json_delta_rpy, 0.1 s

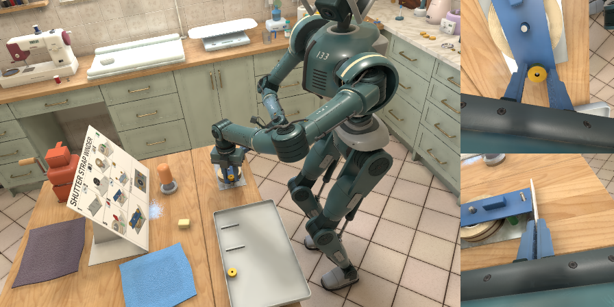R 423 -50 23, 89 0 -45, 0 -100 0, 3. L 480 112 48, 0 0 -100, -88 47 0, 31. Base. Camera 548 1052 880, -7 -79 -61, -98 18 -13

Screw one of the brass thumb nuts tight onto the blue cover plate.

{"right": {"grip": 0.00}, "left": {"rotation": {"roll": 0.0, "pitch": 0.0, "yaw": 13.0}}}
